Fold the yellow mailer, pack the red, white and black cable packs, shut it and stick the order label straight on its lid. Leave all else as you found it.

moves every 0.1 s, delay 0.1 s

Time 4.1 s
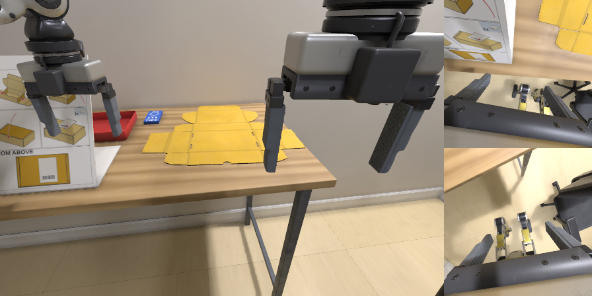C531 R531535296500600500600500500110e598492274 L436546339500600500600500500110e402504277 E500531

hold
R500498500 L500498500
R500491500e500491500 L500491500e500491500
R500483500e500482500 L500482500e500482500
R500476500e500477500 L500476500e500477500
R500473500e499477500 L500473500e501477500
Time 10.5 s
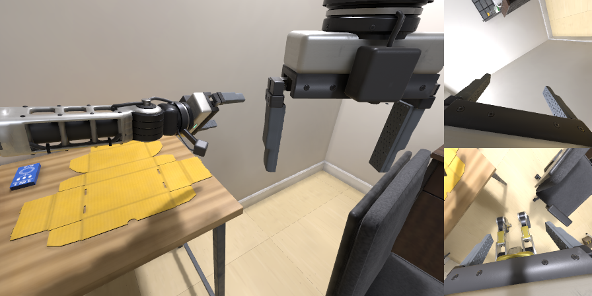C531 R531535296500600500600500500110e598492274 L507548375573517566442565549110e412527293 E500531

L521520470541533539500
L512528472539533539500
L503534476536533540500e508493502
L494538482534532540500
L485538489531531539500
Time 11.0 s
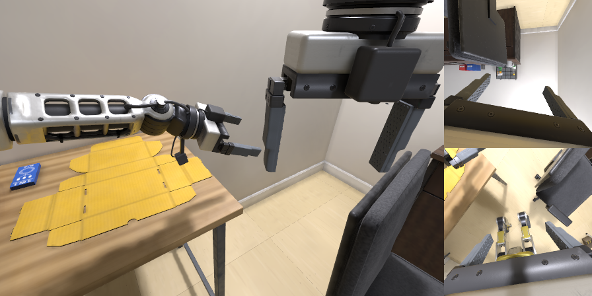C531 R531535296500600500600500500110e598492274 L517560359585542533478471593110e417523295 E500531

L477537494528530538500e509493502
L470534500526528538500e508495502
L465529505523526537500e508495502
L461522509520524536500e508494502
L460517511516522534500e508493501
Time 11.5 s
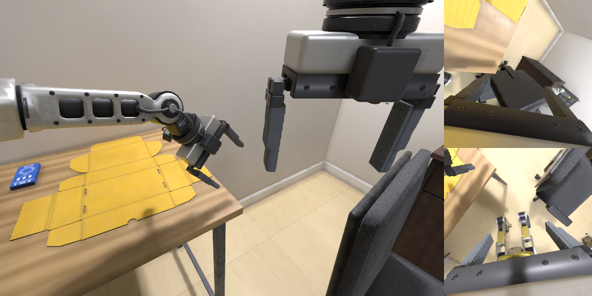C531 R531535296500600500600500500110e598492274 L504578357555580525557442559110e422520296 E500531

L460511513514519533500e508494501
L461505515512517531500e507495501
L463500515510515528500e506496501
L466497514508512526500e506496501
L470494513507510523500e505497501
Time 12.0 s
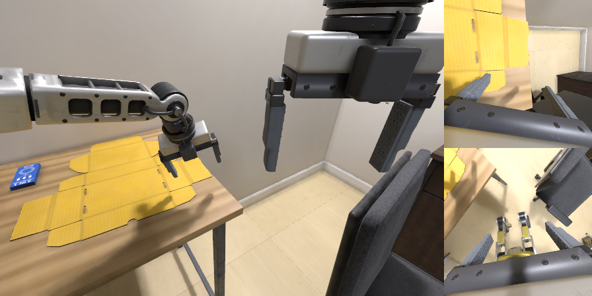C531 R531535296500600500600500500110e598492274 L483583364512593534596480520110e425517297 E500531

L475492511506508520500e504496500
L479493509504507517500e504497500
L483493507503505514500e503498500
L487494506502503510500
L491496504502502507500
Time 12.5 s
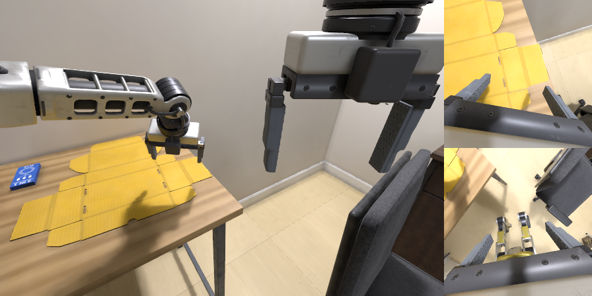C531 R531535296500600500600500500110e598492274 L470580369485589543599514504110e427516297 E500531

L495498502
hold
hold
hold
B502500501
B512500506
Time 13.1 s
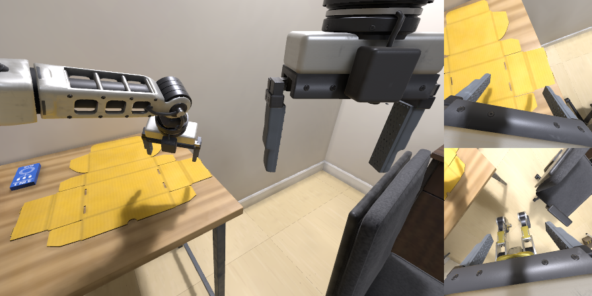C531 R531535296500600500600500500110e598492274 L467578371481587544598520503110e428515297 E500531

B526500513
B541501519
B552501524
L499501501 B558501526
B557501527
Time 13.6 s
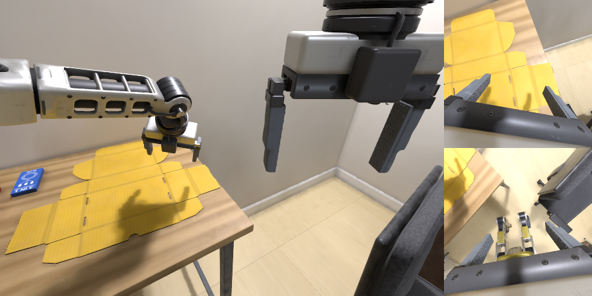C531 R531535296500600500600500500110e598492274 L467578371481587545598520503110e428515297 E500531

B552501524
B542501520
B529501514
L501499499 B514501507
B502500508
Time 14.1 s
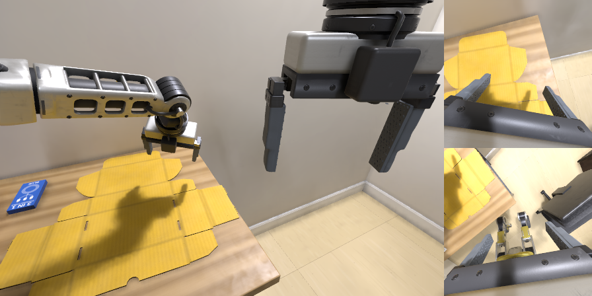C531 R531535296500600500600500500110e598492273 L467579370481588544598520503110e428515296 E500531

B498500519
L499499499 B499500536
B500500550
R498500501 L498501500 B500500561
L499499499 B500500568
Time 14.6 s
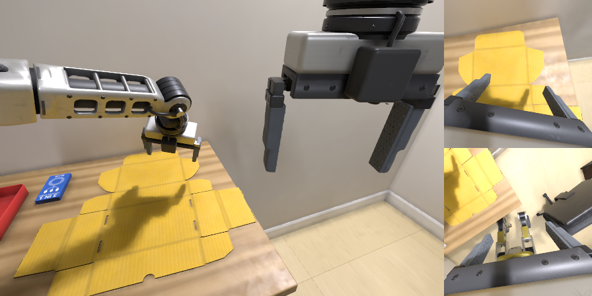C531 R531535296500600500600500500110e598492274 L467579370481588544598520503110e428515296 E500531

B501500571
B501500569
B500500562
B500500552
L501500500 B500500538
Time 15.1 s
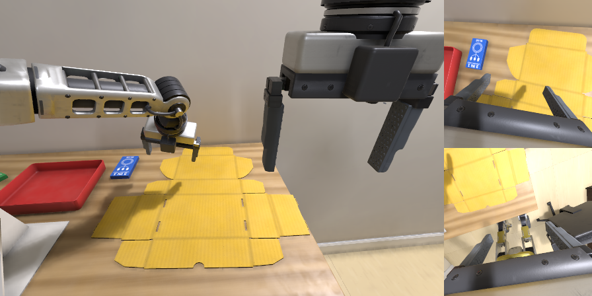C531 R531535297500600500600500500110e598492274 L467579370481588544598520503110e427515296 E500531

B500500523
R501500500 L502500500
R502500499 L502500500
hold
hold
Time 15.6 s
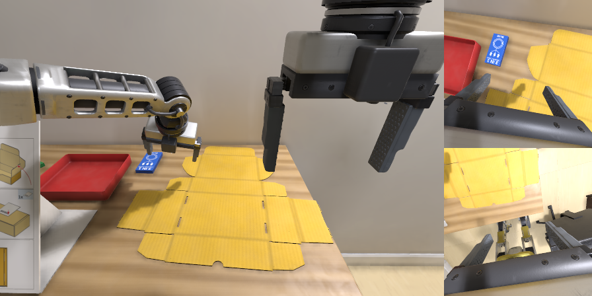C531 R531535296500600500600500500110e598492274 L468579370481587545598520503110e428515297 E500531

hold
L500500500 E499505
E496524
E492549
E489565
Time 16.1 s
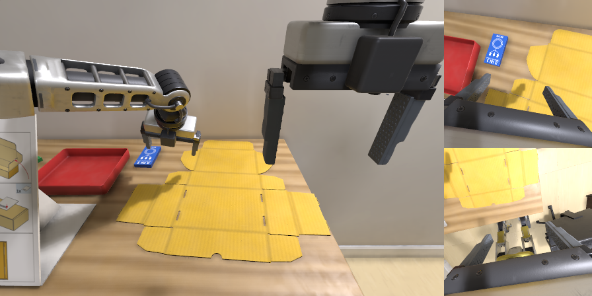C533 R530533297500600500600500501110e598491275 L466577371480587544598520504110e427514296 E500533

E490559
hold
hold
hold
hold
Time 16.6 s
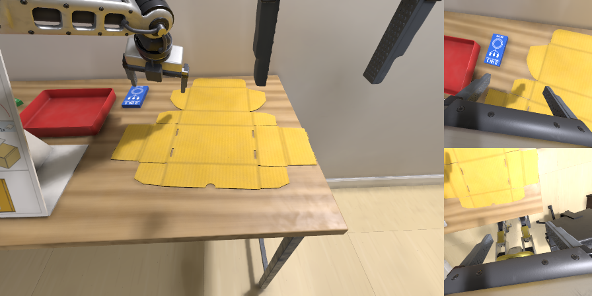C547 R528528300500600500600500505110e596486281 L461572371479587544598520507110e425509296 E498547

hold
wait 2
R502508528504501500484 L500504503500500500469
R505517557507501500469 L500508507500500500460
R506524567508501500500e494514516 L500511509500500500460
R505526564509501500484e493512514 L500510508500500500460
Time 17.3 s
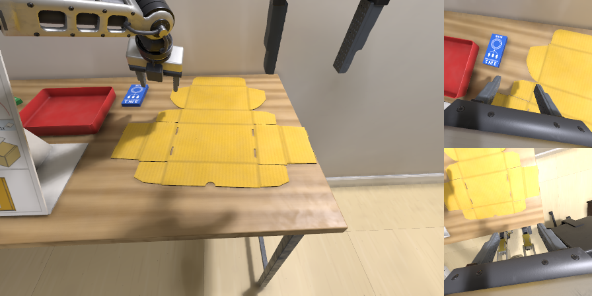C547 R529533315500600506600500504079e595489284 L461574373479588543598520508056e425510296 E498547

R505528559510502500500e492514515 L500509506500500500467
R505532557509502500485e492516515 L500510507500500500470
R504534554509501500500 L500510507
R503535551510501500484 L500510506
R503537547510501500500 L500510505
